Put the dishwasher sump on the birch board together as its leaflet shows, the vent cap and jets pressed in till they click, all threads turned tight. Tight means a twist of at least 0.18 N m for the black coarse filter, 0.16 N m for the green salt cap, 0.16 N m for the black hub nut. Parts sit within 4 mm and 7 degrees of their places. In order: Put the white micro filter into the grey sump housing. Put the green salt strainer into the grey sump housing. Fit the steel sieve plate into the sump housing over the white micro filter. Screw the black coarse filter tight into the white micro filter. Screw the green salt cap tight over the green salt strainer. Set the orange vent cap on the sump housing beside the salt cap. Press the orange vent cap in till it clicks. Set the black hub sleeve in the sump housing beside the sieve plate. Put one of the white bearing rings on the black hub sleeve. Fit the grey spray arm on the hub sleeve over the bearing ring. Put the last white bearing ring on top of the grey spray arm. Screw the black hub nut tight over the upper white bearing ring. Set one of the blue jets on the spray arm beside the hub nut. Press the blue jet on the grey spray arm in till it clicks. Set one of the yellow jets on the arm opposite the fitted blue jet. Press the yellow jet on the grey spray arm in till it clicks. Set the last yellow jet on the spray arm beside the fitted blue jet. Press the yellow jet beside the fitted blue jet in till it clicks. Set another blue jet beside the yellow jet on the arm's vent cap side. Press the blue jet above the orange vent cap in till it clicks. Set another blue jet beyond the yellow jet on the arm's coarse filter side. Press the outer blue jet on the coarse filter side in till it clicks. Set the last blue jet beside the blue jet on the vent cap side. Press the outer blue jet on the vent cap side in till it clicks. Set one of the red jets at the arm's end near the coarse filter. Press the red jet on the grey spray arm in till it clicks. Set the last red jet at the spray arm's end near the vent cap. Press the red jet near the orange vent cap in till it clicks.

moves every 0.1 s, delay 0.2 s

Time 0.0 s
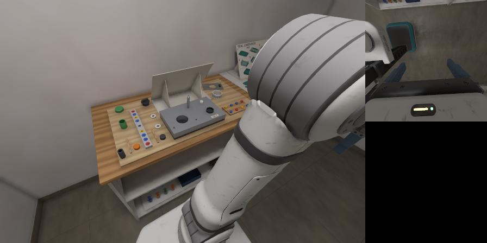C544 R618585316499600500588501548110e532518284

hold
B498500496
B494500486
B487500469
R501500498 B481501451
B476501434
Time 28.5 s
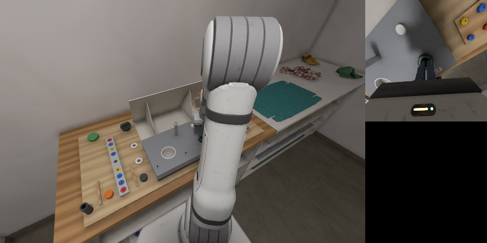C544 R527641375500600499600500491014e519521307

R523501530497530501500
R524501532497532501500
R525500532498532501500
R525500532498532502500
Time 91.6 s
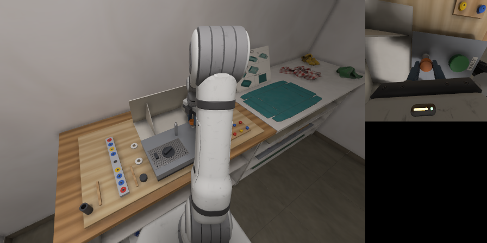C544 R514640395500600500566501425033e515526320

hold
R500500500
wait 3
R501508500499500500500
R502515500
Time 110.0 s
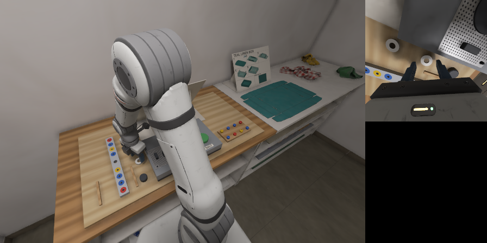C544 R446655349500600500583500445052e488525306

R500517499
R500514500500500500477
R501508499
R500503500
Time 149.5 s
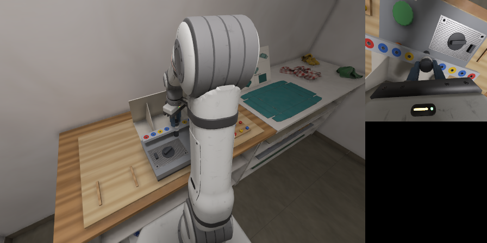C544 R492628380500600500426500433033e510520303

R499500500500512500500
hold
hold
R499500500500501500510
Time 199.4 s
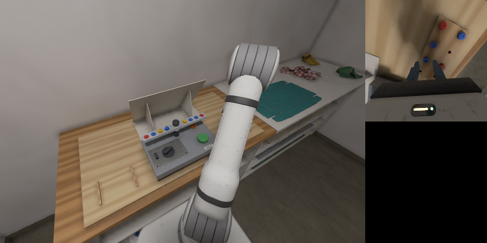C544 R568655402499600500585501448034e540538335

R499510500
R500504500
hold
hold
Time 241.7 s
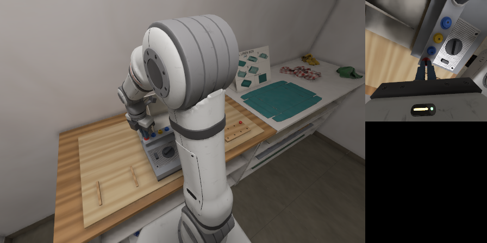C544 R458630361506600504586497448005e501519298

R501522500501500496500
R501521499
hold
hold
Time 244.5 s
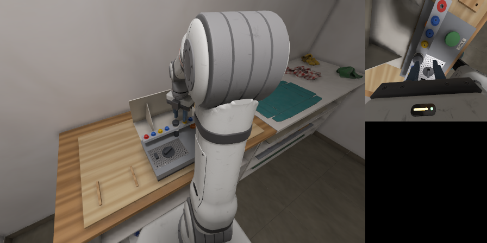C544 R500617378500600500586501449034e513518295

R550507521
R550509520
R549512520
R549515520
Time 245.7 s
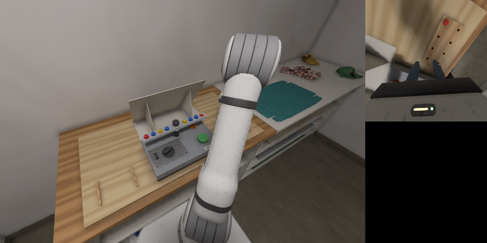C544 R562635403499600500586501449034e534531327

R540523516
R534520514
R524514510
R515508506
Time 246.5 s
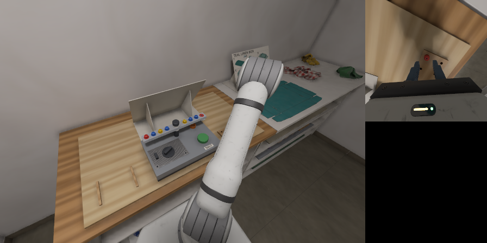C544 R589650414499600501586501449034e550547342

hold
hold
hold
hold
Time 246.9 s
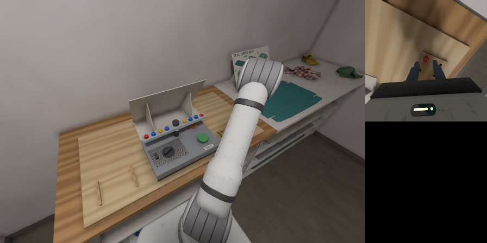C544 R589651414500600501586501449034e551548342

hold
R500509500499500500500
R500518500
R500521501
R500517500500500500474
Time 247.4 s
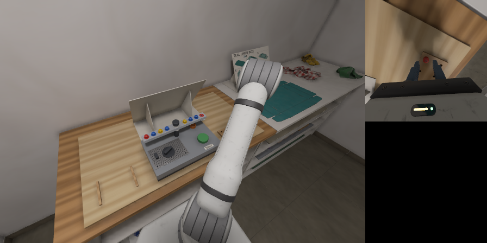C544 R589653414500600500586500449034e551548343

R500510499
R500504500
hold
hold
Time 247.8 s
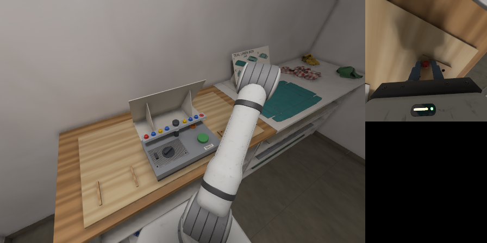C544 R589660414500600500586500449019e552551345

hold
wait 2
R499486499
R497471499
R487463497
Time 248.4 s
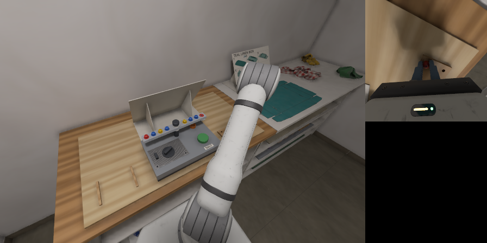C544 R589660414500600500586500449017e552551345

R475464494
R463469491
R454475489
R450479488
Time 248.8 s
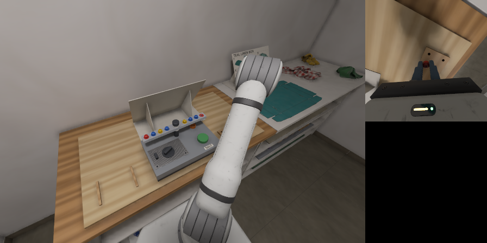C544 R582644412500600500586500449017e544541337

R449481488
R449481488
R449480488
R449480488
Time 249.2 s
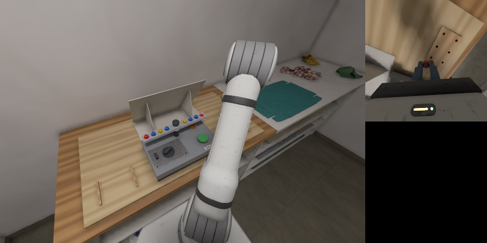C544 R563636408500600500586500449017e535534331

R450481488
R454482489500500501500
R460484490
R471488493
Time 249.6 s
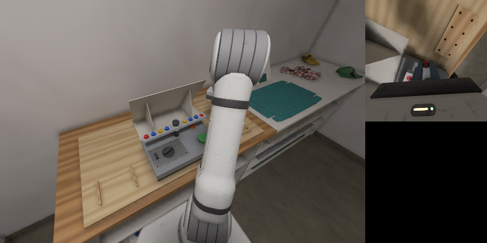C544 R539627402500600500586500449017e523526320

R481493496
R490496498
R494498498
R497499499
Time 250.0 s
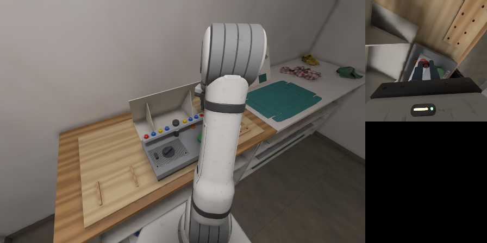C544 R528622400500600500586500449017e520524316

R498499500
hold
hold
hold
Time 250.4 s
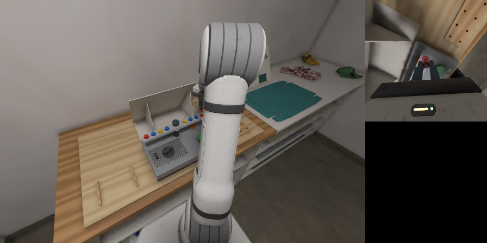C544 R526622399500600500586500449017e519524316

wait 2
R499507499501500500500
R499514499
R499516500
R499513500500500499500
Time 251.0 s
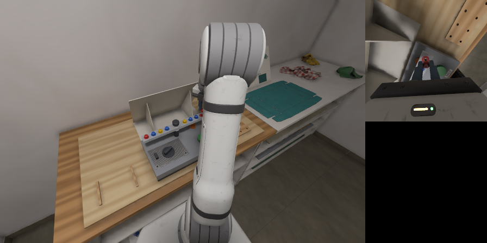C544 R526624399500600501586501449017e519524316

R499511500
R499508499
R500505500
R500501500500500500510
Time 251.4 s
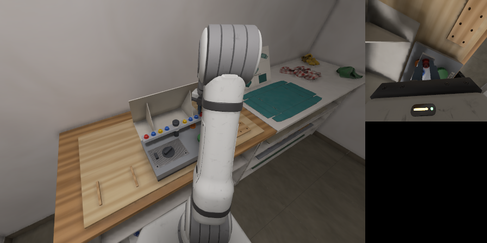C544 R525629399501600501586500449017e519525318

R500500500500500500506
hold
hold
R500498500
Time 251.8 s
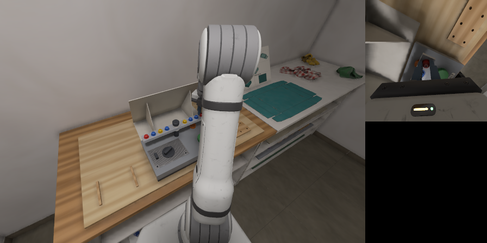C544 R525630399501600501586500449023e519525318

R500492500
R500487500
R500490500
R500496500
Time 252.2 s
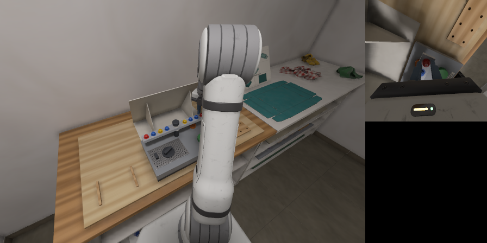C544 R525628399501600501586500449023e519525318

R500499500
R500499500500500500485
hold
hold
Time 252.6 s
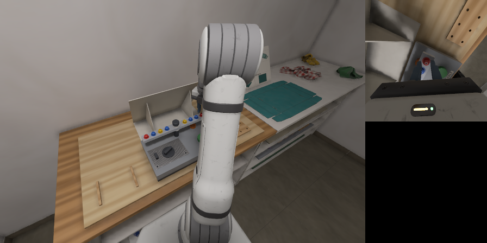C544 R525626399501600501586500449023e519524317

hold
hold
hold
R500501500
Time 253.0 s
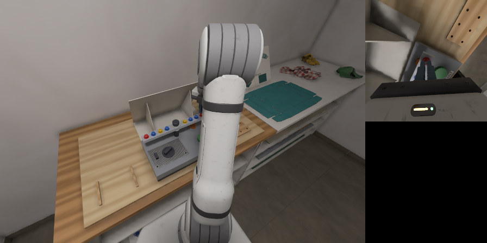C544 R525626399501600501586500449005e519524317

R501504500499500502500
R501508500499500503500
R501510500498500504500
R500511500497500505500
R500514500497500505500
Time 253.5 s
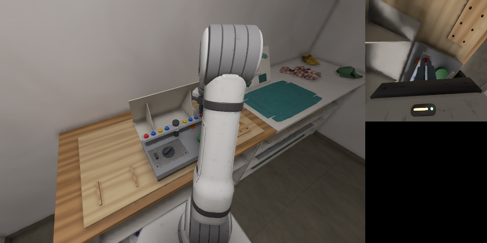C544 R526629399497600499586502449005e520525319

R500516500498500504500
R500520499497500504500
R499522499497500504500
R499521499
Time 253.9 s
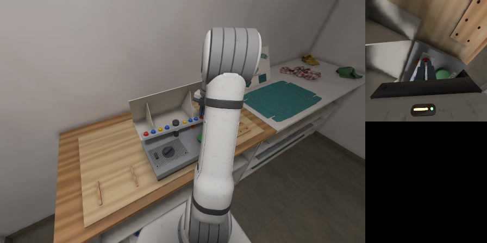C543 R526632400490599496585507448005e522527324

hold
hold
R499516499
R499506499501500496500
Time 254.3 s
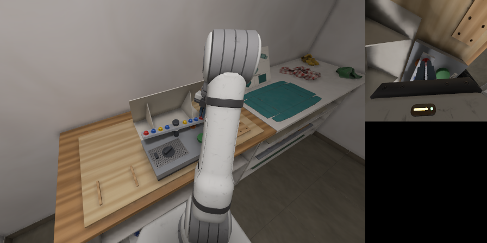C543 R526633400487599495585508448005e522527325

R499494499503500492500
R499486499504500491500
R499481499504500492500
R499481500
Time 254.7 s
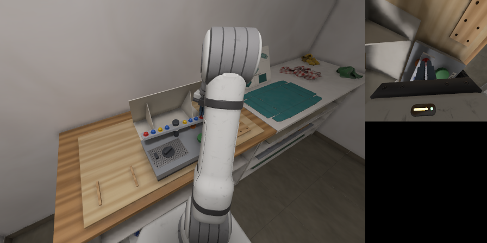C544 R526630399496600499586503448005e520525319

R500485500
R501491501
R500495500
hold
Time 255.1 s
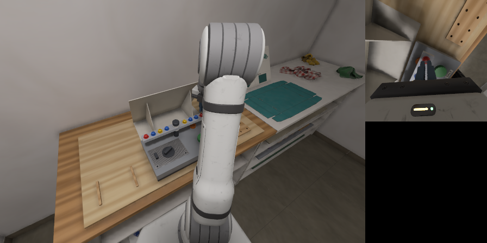C544 R525624399500600501586500449005e519524316

R500499500
hold
hold
hold
R502490490500500500540
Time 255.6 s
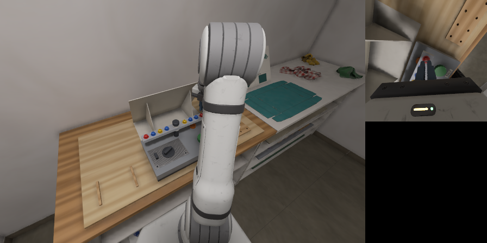C544 R525623399500600501586500449005e519524315

R504479479500500500540
R506468469500500500540
R507464463500500500540
R508462462500500500540
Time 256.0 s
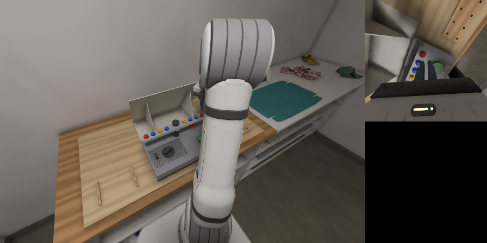C544 R527617393500600501586500449012e519522310

R508461461499500500540
R507463464499500500540
R506468469499500500540
R505477478499500500540
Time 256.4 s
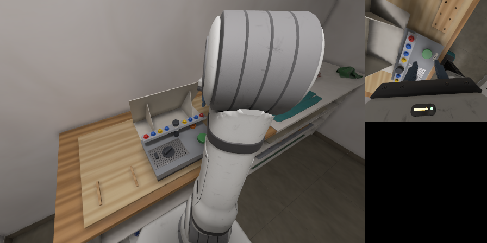C544 R530600377500600501586501449045e517517290

R503486486499500500540
R502492493499500500540
R501495496500500500540
R501497497500500500540
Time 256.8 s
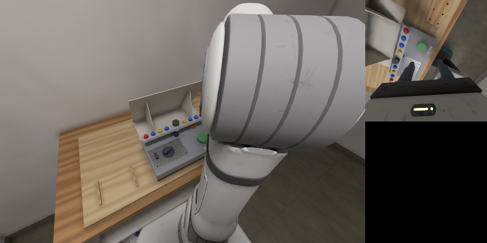C544 R531591368500600500586500449066e516516278

hold
hold
R500500500
hold
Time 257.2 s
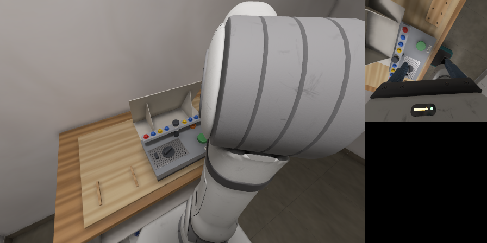C544 R532590367500600500586500449102e516516277

hold
hold
hold
hold
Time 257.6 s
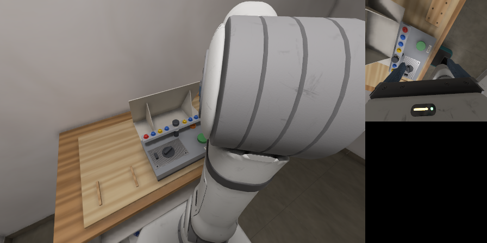C544 R532590367500600500586500449110e516516277

hold
hold
hold
hold
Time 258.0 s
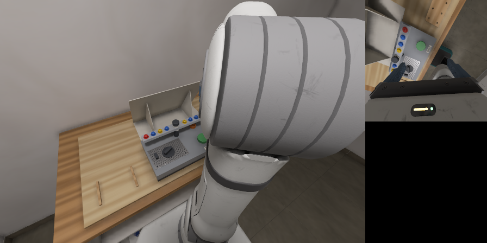C544 R532590367500600500586500449110e516516277

done
